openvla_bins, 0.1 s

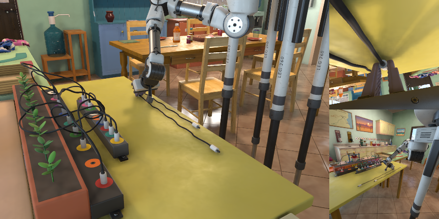R -118 -76 1272, -37 33 87, -88 18 -44, 13. Base. Camera 434, 1 -92 -38

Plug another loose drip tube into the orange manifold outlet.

128 121 123 126 130 129 0 128 128 128
